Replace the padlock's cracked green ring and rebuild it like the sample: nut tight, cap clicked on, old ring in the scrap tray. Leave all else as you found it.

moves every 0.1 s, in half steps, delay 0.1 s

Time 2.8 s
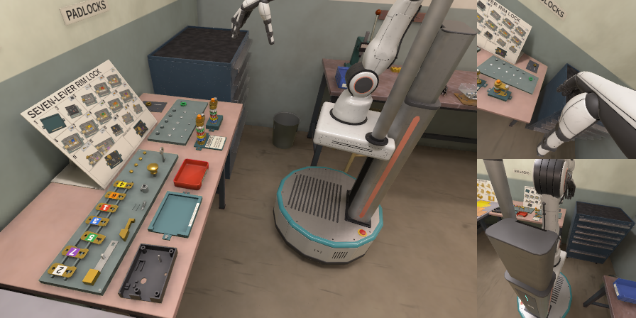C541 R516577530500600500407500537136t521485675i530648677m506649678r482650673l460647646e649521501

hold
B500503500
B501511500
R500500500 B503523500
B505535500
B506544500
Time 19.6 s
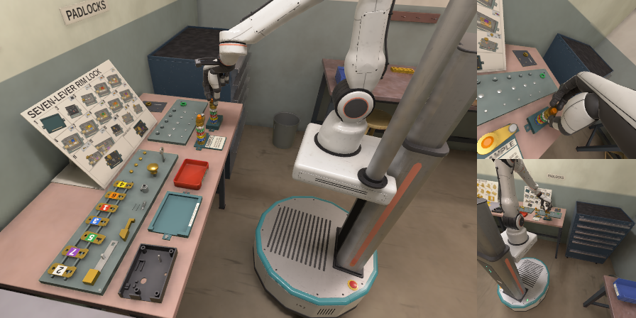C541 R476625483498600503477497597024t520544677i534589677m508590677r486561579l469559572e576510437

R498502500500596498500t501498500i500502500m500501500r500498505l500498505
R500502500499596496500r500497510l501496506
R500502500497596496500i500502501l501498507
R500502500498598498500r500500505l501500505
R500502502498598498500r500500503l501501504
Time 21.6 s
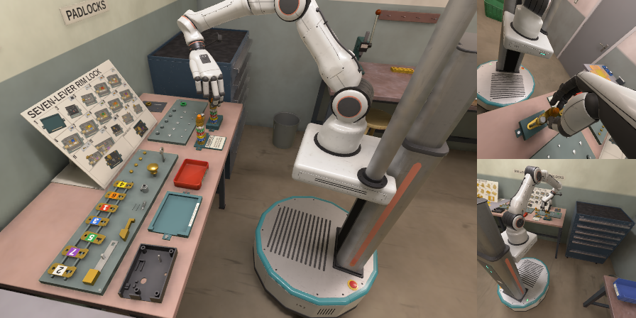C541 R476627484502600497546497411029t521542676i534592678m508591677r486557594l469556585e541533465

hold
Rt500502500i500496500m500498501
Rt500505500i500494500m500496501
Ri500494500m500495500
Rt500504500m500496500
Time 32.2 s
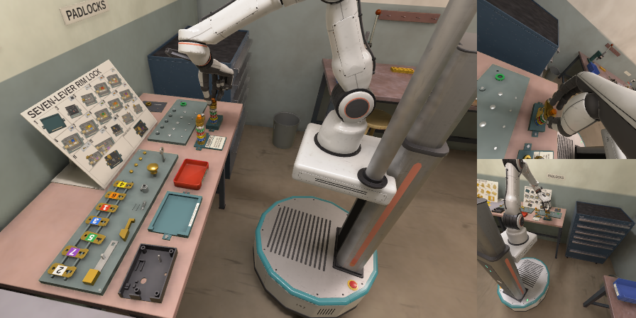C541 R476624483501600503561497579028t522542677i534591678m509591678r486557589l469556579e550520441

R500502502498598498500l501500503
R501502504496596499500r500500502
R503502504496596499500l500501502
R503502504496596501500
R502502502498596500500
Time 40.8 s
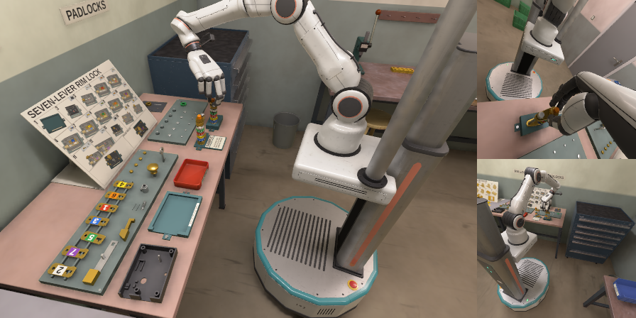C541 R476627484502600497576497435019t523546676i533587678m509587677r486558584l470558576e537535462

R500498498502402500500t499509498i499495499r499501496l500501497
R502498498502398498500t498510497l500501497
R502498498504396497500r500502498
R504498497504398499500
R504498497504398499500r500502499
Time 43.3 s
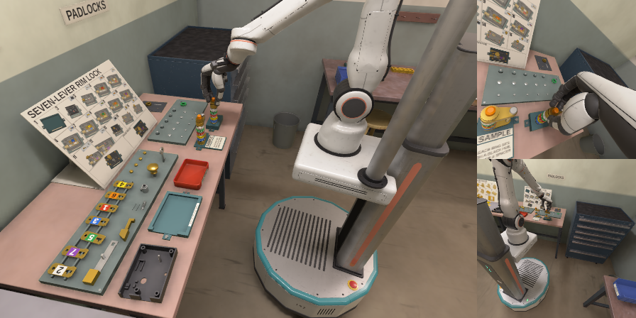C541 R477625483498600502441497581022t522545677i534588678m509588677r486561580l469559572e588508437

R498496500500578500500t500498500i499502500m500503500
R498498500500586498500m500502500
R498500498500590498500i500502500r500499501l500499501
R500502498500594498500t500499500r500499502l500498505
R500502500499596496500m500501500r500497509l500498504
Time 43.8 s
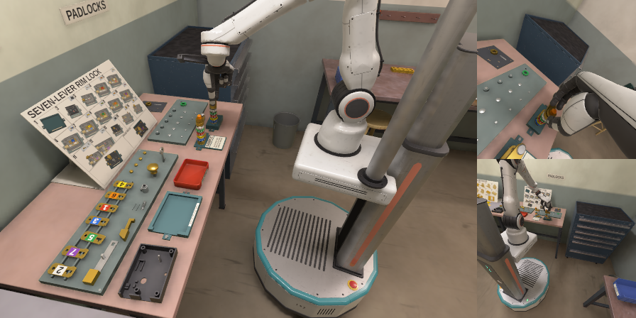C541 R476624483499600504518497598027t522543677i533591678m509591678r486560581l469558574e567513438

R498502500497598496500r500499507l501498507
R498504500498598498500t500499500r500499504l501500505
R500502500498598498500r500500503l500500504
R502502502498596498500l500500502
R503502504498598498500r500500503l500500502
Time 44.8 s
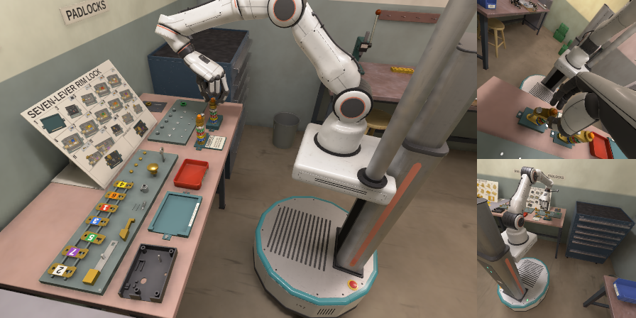C541 R476625484504600500589497455028t522542677i533591678m509592678r486557593l470556584e535536458

R505500503496596503500
R505504503496576503500
R502506502498552502500
R502506500499528504500
hold
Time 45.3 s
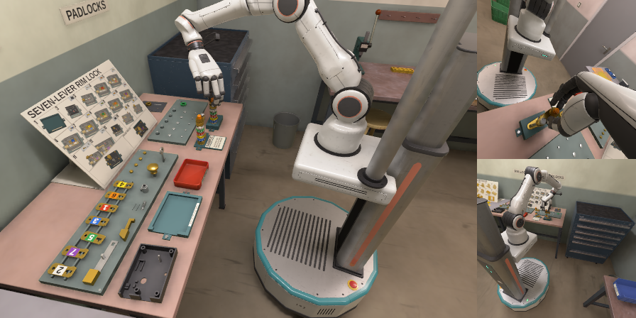C541 R476627484503600498547497412028t522542677i533591678m509592678r486557594l469555585e541533465

R502498500
hold
hold
R502498500500500500500
Rt500501500i500498500m500499500
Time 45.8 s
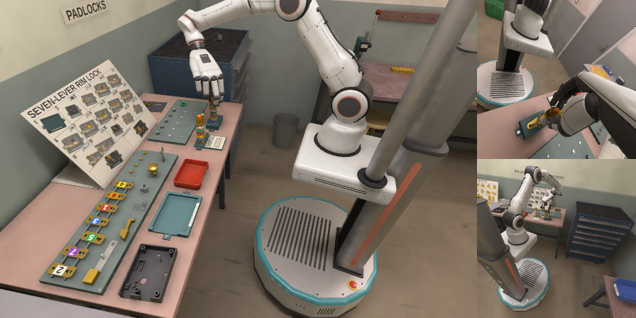C541 R476626484502600497546497411028t522542677i533591678m509592678r486557594l469555585e541533465

Rt500505500i500494500m500496500
Rm500496500
Rt500504500m500496500
Rt500502499m500499499
Rt500506498i500497499m499498499r500501497l501501497
Rt500510497i499495498m499496498r500500496l501501496
R502498500500496500500r500500496
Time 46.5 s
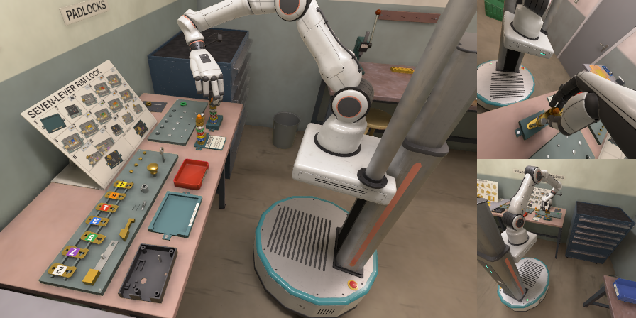C541 R476626484502600497546497411020t522546676i534586678m509589678r486557592l470556583e541533465

R502498500500488500500t501510497i499495498m500495498r500500496l501501496
R500498498500464500500r500500496
R500498498500438500500r500501496l501501497
R500498498500418500500t499509498r499501496l500501497
R501498496502404500500
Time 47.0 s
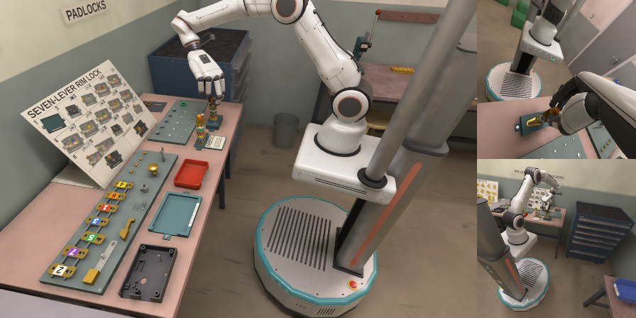C541 R476627484502600497574497432019t523546676i533585677m509588677r486558585l470558577e536535461

R501498496504398497500r499501496l500501497
R501498496504398497500
R501498496502396498500r500501497l500501497
R503498495502396498500
R504498497504396497500r500502499
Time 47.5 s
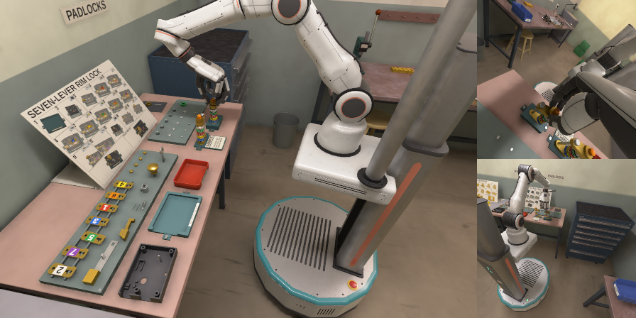C541 R476626484503600500598498522019t522546676i533585677m509588677r486559580l469559573e539529447

R504498497504396499500
R504498497502396500500
R506498499502396500500
R506498499502398500500
R506498499502398502500
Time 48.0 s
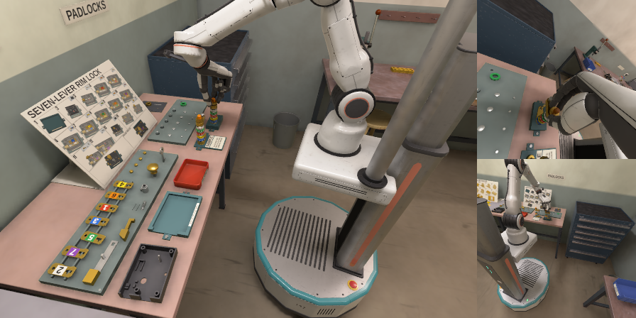C541 R476626483502600503536497593019t522546676i533584677m509588677r486560580l469560572e562515438

R506498501500400502500
R506498501500406502500
R506498501500414502500
R506498501500426502500
R507500503500434502500t498510497i499496499r499501499
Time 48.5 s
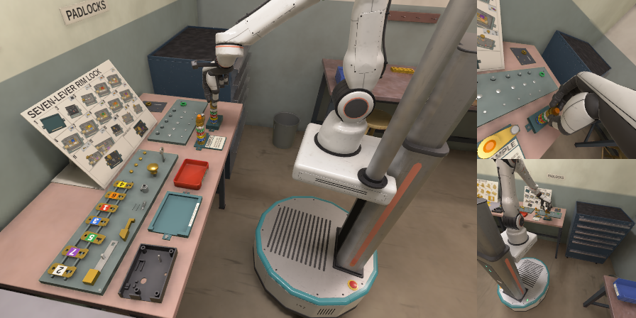C541 R476626483500600503451498587019t522546676i533584677m509587677r486560580l469560572e585509437

R505500503501448504500
R505498503501474504500
hold
R502500502
hold
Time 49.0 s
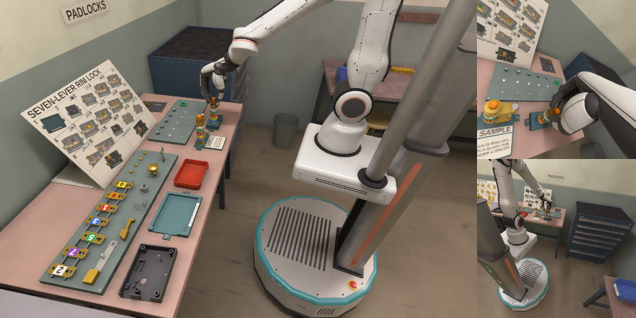C541 R476626483498600503427496568019t522546676i533585678m509588677r485561579l469560572e589508437

R502498502500504500500t499505498i500498499m500497499
R502494502500512500500t500501500i500499500m500499500
R500492502498530500500t500499500i500501500m500501500
R500492500498552500500t500499500i500502500m500502500
R500494498500570500500t500499500i500503500m500503500
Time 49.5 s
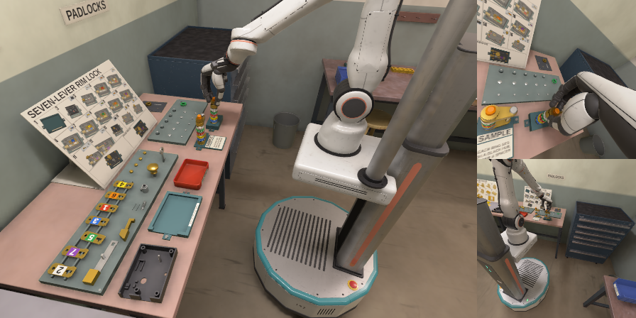C541 R477625483498600502445497583023t522544676i534586678m509589677r485561579l469560572e587508437

R498496498502582500500t500499500
R498498500502588498500m500501500
R498500498500592498500m500499500
R498502498498596498500i500502500r500499502l500499502
R500502500497598496500t500499500i500503500r501499502l499499502
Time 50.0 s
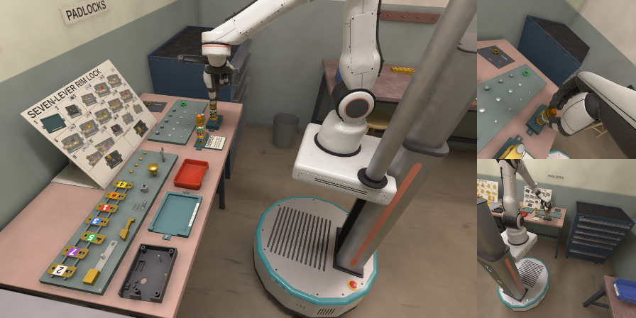C541 R476624483499600504526497597025t522543676i534589678m509591678r485560580l469559573e564514438

R500502500497598496500m500501500r501498508l500497507
R500502500498596498500t500499500r501498506l501499504
R500502502498598498500t500499500r499499504l502498507
R500502502498596498500r499500503l501499505
R500502502498598498500r500500503l501498504
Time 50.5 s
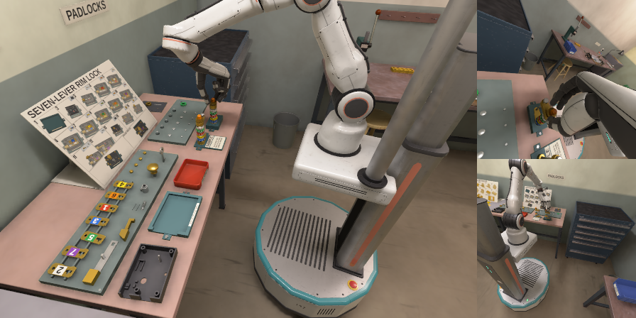C541 R476624483502600503589497546028t521542676i534591678m509591678r486558587l469556581e541527445

R502502502496598501500r500500503l501500502
R503502504496596501500r500500503l501500502
R503500504496596501500r500500503
R503500504498596502500
R505500503498598502500r500499502
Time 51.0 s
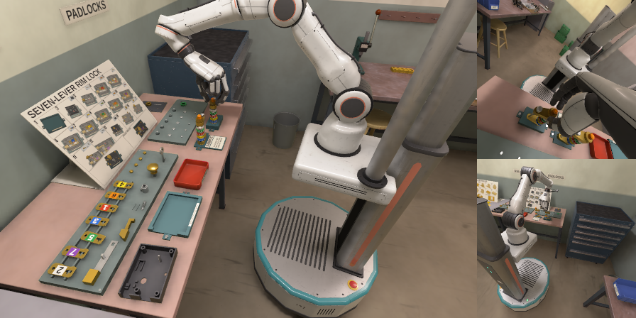C541 R476625484504600500590496456028t521542676i534591678m509591678r486558593l470555585e535536459

R505500503496588503500
R503504504497566505500
R502506502497542505500
R502504500498520502500
hold
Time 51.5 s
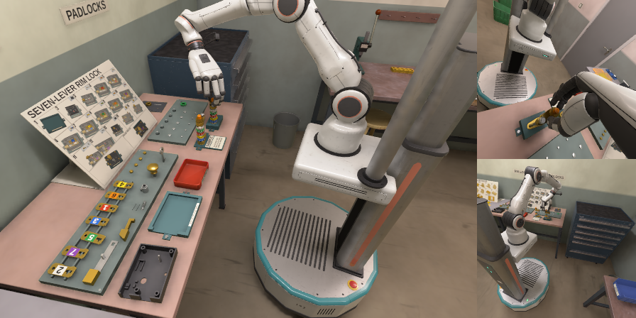C541 R476626484503600497547496412028t521542676i534591678m509591678r486557594l470555585e541533465

hold
hold
Rt500504500i500496500m500496500
hold
Rt500504500i500496500m500496500
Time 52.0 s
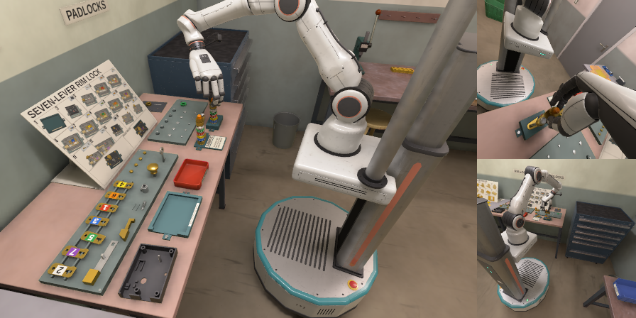C541 R476626484502600497547497412023t521544676i534588678m509589678r486557594l470555585e541533465

Rt500499500i500501500m501500500
Rt500503499i499500500m500499499r500501498l500500499
Rt500505499i500499500m500498499r500500496l500500496
R502498500500496502500r500500496l501500496
R502498498500490502500t500505499i500498499m500497499r500500496l501501496
R502498498500468500500t500506499i499497499m500496499r500500496l501501496
R500500498500442500500t500506498r500500496
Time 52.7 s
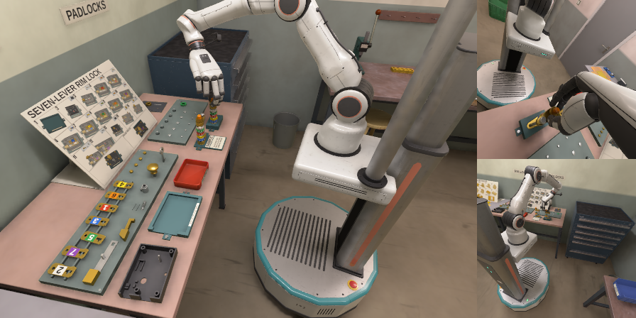C541 R476626484501600497552497415020t522546676i533586677m509588678r486557588l470556580e540534464

R500500498500420500500t500507498m500496499r500501496l500501497
R501500496502404498500t500508497i500497499m500495498r500501496l500501497
R499498496502396498500t500509497r500501496l500501497
R501498496502398498500i500497499r499501497l500501497
R502498498504398497500t499509498r499502498
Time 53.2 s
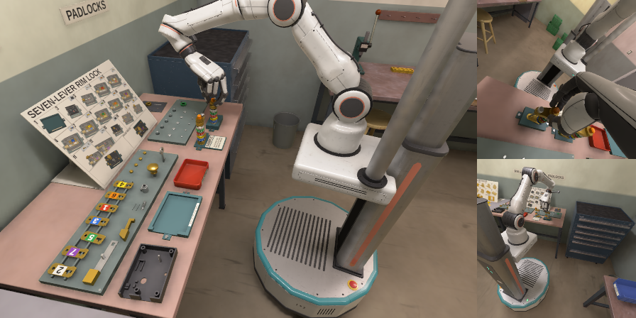C541 R476626484502600498598498482019t523546676i534586677m509587677r486558582l470558574e536533453

R504498497504398497500t498509498r499502498l500501498
R504498497504396499500l500501499
R504498497502396500500r500502499
R504498497502396500500
R504498497502398500500
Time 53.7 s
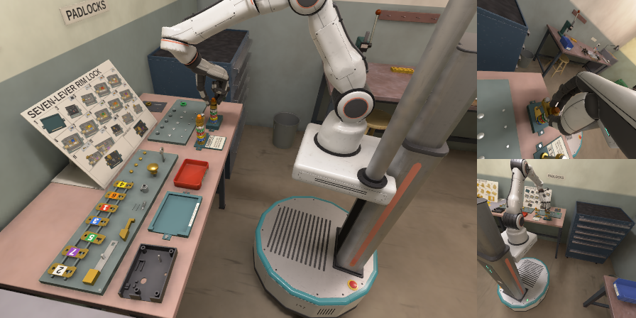C541 R476626483502600502570497571019t522546676i534586677m509587677r486560580l469559572e551520441

R504498499502398500500
R506498501502396502500
R506498501500398502500
R508498501500404502500
R506498501500412502500
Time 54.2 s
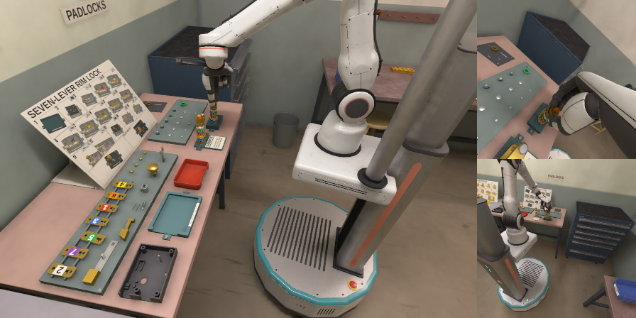C541 R476626483501600503481498598019t522546676i534586677m509587677r486561580l469559572e578510438

R506498501500426502500
R506500501500434502500
R504498501501446504500
R503498504501472504500
R503498504
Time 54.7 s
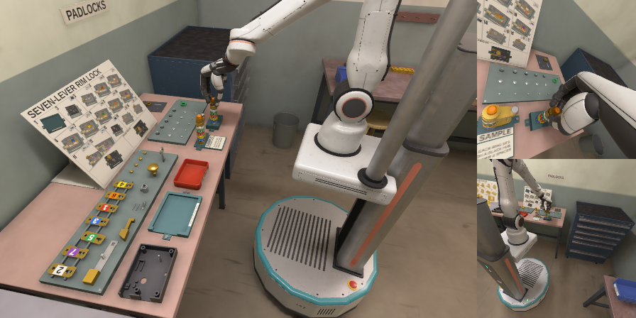C541 R476626483498600503428497569019t522546676i534586677m509587677r486561580l469559572e589508437

Rt497508498m500497499
Rm500496499
R502498502500504500500t499505499i500498500m500498499
R502494502500512500500t501501500i500499500m500499500
R502492502498528500500t501499500i500501500m500501500
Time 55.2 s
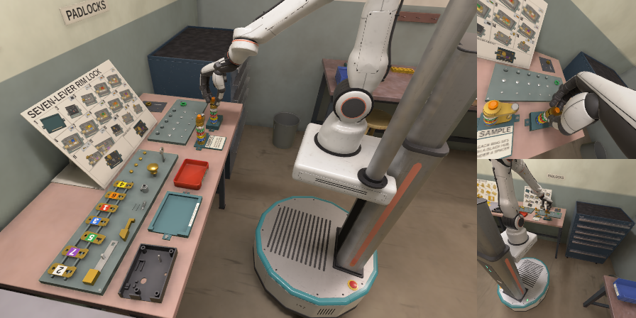C541 R477626483498600503429497570020t522546676i534586678m509588678r486561580l469559572e589508437

R500492500498550500500t501499500i500502500
R498492498500568500500t500499500i500503500m500502500
R498496498502582500500m500502500
R498498500502590498500
R498500498500594498500t500499500i500501500m500501500r500497504l500499502
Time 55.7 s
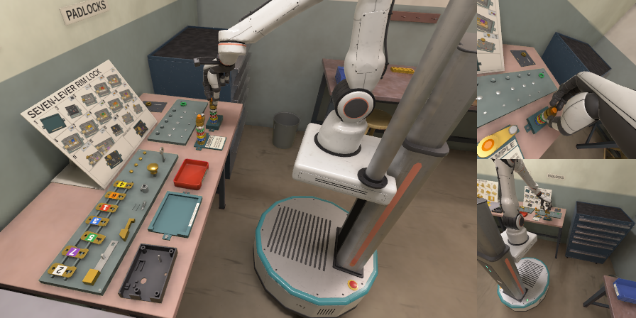C541 R476624483498600503480496598025t522544677i534589678m509590678r486561580l469559572e575510437

R498502498498596498500
R498502500497598496500t500499500r500499503l500499502
R500502500497596496500i500501500m500501500r500499503l500500504
R500502500498596498500l501498507
R500502502498594498500r500500503
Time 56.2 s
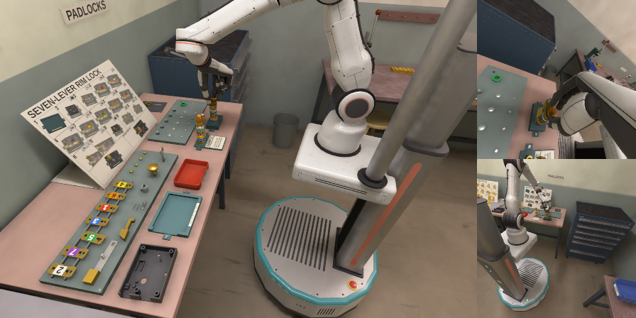C541 R476624483501600503566497575027t522542677i534590678m509591678r486558585l468558577e549521441

R500502502498596498500t499499500r500500503l501500502
R500502502498596498500i500501500r500500503l501500502
R502502502496596501500r500500503l501500502
R503502504496596501500r500500503
R503500504496596501500r500500503l500499502
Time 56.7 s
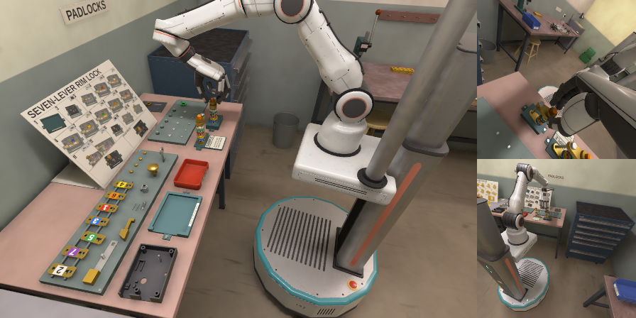C541 R476625483503600501600497493029t521542677i534592678m509592678r486558590l470557583e535534453

R503500504496596501500r500500503
R505500503498596502500
R505502503498588502500
R502506502496568503500
R502506502497544505500
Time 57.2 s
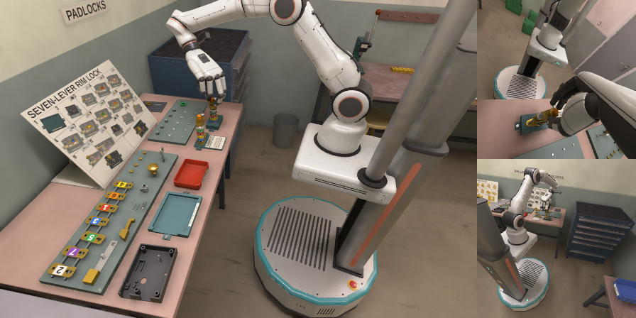C541 R476626484504600499560496420029t521542677i534592678m509592678r486557593l469556584e539534464

R502504500499520504500
hold
hold
Rt500501500m500499500
Rt500505500i500496500m500495500
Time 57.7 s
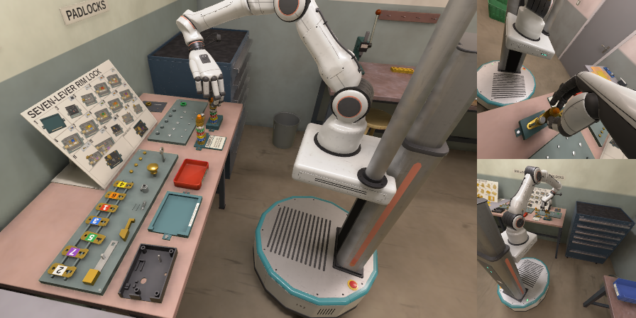C541 R476627484502600497549497413028t521542677i534592678m509591678r486557593l469556584e541533464

hold
Rt500505500i500496500m500495500
Rt500501499i500499500m500499499
Rt500505499i499500500m499497499
Rt501509497i499498499m499495498r500500496l501501497
Rt501512497i499497499m500494498l501501496
R502498500r500500496
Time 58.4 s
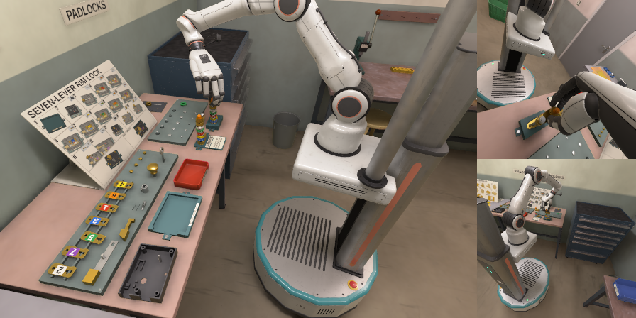C541 R476627484502600497549497413020t522546676i533587677m509588678r486558591l470556582e541533465

R502498500500496500500i500497499m500494497r500500496l501501497
R502498500500490500500r500500496l501501497
R502498498500466500500t500510497r500501496l501501497
R502498498500438500500r499501496l500501497
R500498498500416500500
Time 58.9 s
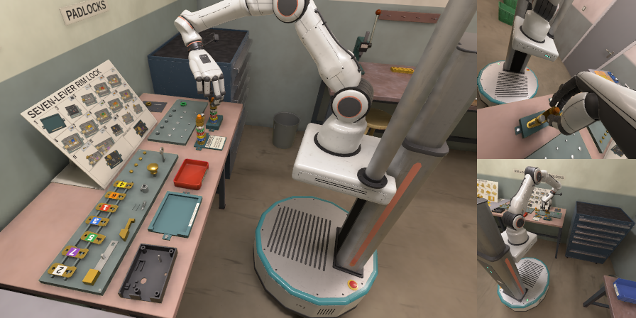C541 R476627484502600497564497423019t522546676i534586677m509588678r486558585l470558577e538535462

R499498496502404500500r499501496l500501497
R499498496504396497500
R501498496504394497500t499510497r500502497l500501497
R502498498502392498500
R504498497502390498500
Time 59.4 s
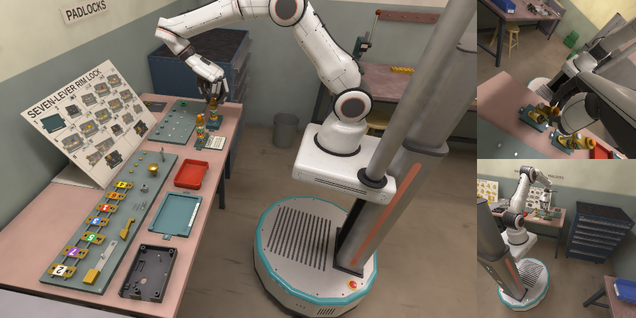C541 R476627484502600499600498506019t523546676i534586677m509587678r486560580l469560573e538531449

R504498497504392499500
R504496497504390499500
R504496499502392500500
R504496499502392500500
R506496499502392502500t498510497m500494498r499501500
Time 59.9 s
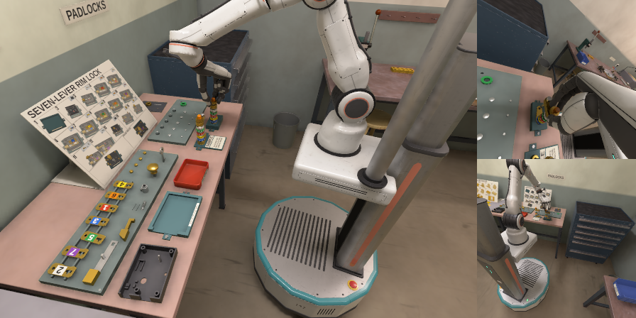C541 R476627483502600502546497589019t522546676i534586677m509587678r486560579l469560572e559516439

R506496499502398502500
R506496501500402502500
R506498501500406502500
R506498501501416504500
R504498501501450504500
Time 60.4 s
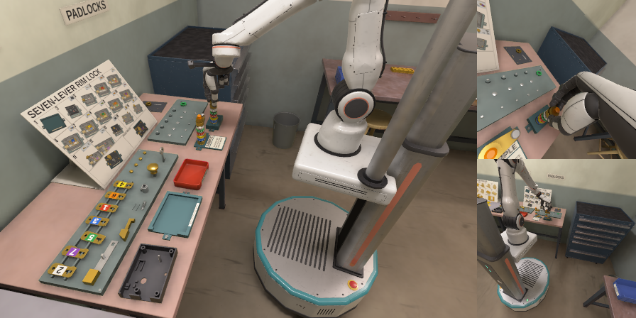C541 R476626483500600503456497590019t521546676i534586677m509587678r485561580l469560572e584509437

R504498501500482502500
hold
hold
hold
R502496502
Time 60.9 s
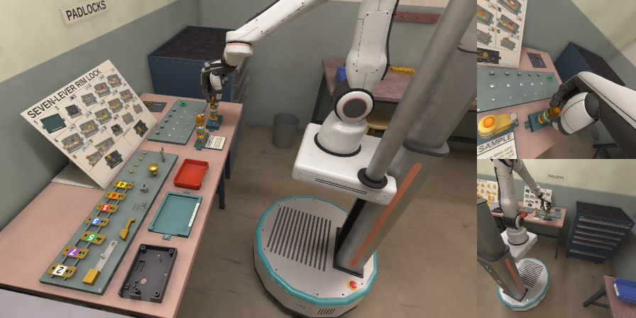C541 R476626483498600503443497582019t521546676i534586677m509588678r485561580l469560572e586509437

R502492502
R500488502
R500490500
R502494500
hold
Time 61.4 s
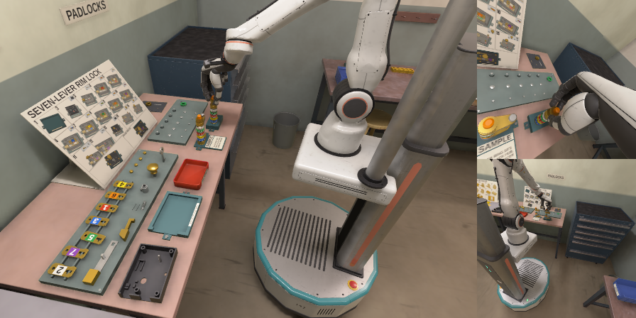C541 R476625483498600503443496582019t521546676i534586677m509588678r485561580l469560572e587508437

hold
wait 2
R502490502
R502482502
R500478502
R500478500
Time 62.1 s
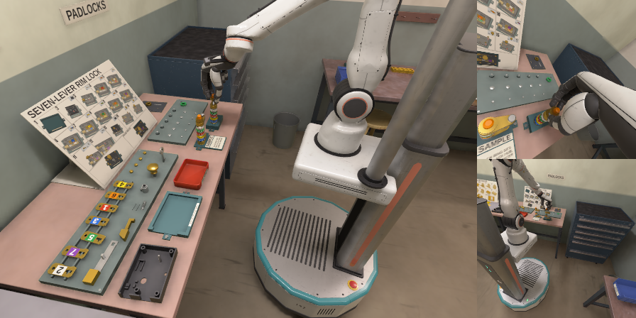C541 R476622483498600503443496582019t521546676i534586677m509588678r485561580l469560572e589508436

R500478498
R495478497500502500500
R472488488498508500500
R446500480498514500500
R433518474500516500500
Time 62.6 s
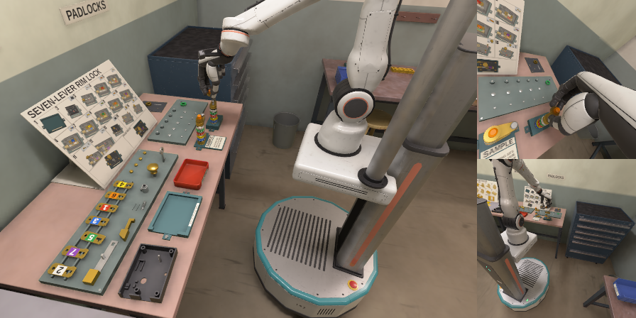C541 R470618481498600502448497586019t521546676i534586677m509588678r485561580l469560572e584509437

R429528473500518500500
R431536473500518500500
R431538473500518500500
R431538473500518502500
R433538473500518502500
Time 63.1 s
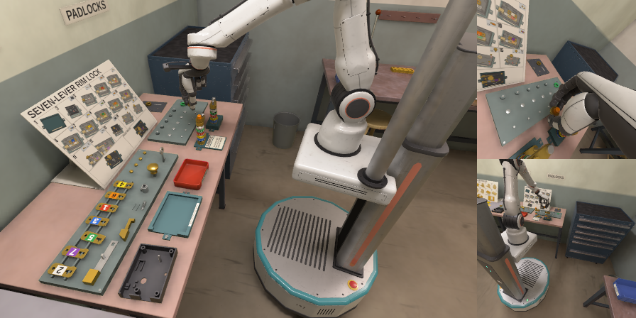C541 R450628473499600503464497593019t521546676i534586677m509588678r485561580l469560572e559516437

R433538473500518502500
R431538475500518502500
R431538475500518502500t501509498m500493497
R433536474500518502500
R435536474498518502500
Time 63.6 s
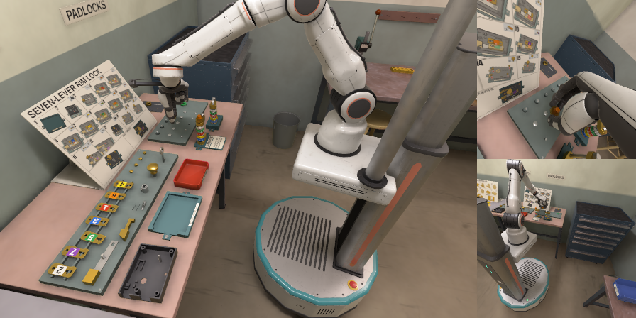C541 R431639466500600504482496598019t521546676i534586677m509588678r485561580l469560572e536531433

R437534476498516502500
R452526481500510502500
R470516489500506502500
R487506496
hold
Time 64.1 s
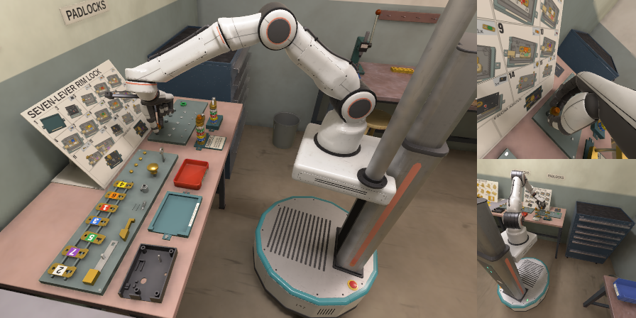C541 R420646461500600503491497600019t522546676i534586677m509588678r485561580l469560572e524544431

hold
hold
hold
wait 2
R500506500
R498514500
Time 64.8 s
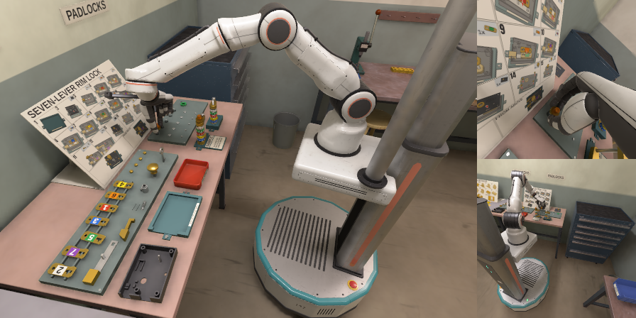C541 R419646461499600503491497600019t522546676i534586677m509588678r485561580l469560572e524544431

R498516500
R500510502
R502504502
hold
hold
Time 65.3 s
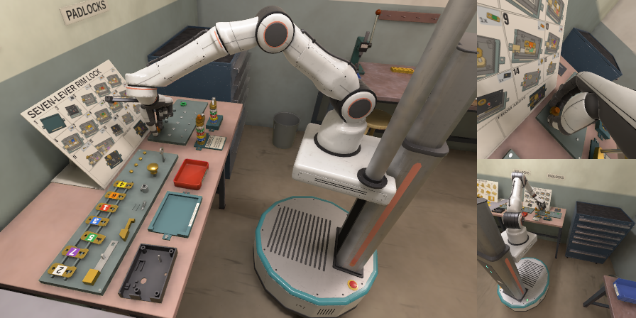C541 R419649461499600503491497600020t522546676i534586677m510588678r485561580l469560572e523545431

hold
hold
Rt500505499i499499500m500496499
Rt499500500i500499500m500499500
Rt500499500i500501500m500501500
Rt500499500i500502500m500502500
Rt500498500i500503500m500502500
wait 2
Rt500499500m500501500r500499502l501498505
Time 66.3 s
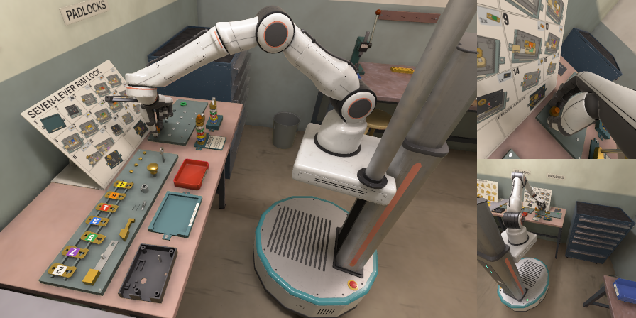C541 R419649461499600503491497600026t521542677i534589677m510590678r485561580l469560572e523545431

R502500502i500501501r501497509l500498504
R502504502i500502501r501498506l500497508
R502506502r500499503l500499505
R502506500t500499500r500500503l500501504
R504508499500502500500l501500502
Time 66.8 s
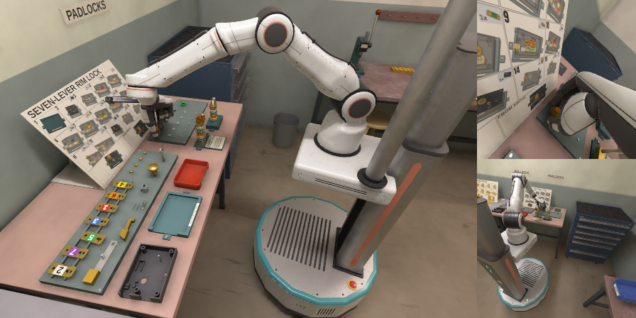C541 R419650461499600503491497600027t521542676i534591678m510591678r486558587l468557581e522546431

Rr500500503l501500502
Rt501498501r500500503
Rr500500503l501499501
Rt501497501r500499502l501499501
R502500502t502494501i500503500m499503500
R504488501t502493501
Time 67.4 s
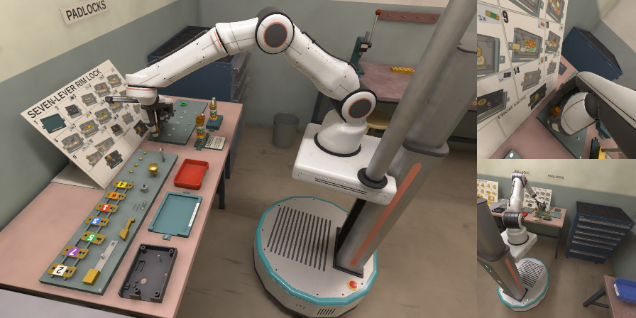C541 R419650461499600503492497600027t521543676i534591678m510591678r486557592l470556583e522546431

R504474501t501493501
R502462500t500498500r500500501l500500501
R509460503500508500500t499502500
R522464509500524500500
R533466515500534500500
